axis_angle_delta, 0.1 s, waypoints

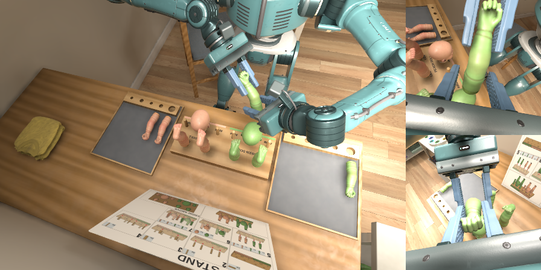R 449 25 318, 45 70 -56, 84 -55 -1, 28. L 467 54 273, -49 -63 -60, -81 58 5, 46. Base. Camera 803 59 755, -39 -21 -90, -32 95 -8

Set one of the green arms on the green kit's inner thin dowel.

right position: 0.0 0.0 -0.1; gripper: 0.0
left position: 0.1 0.2 0.2; rotation: 0.19 -0.39 0.90 0.4; gripper: 4.8
base: 0.0 0.1 0.0
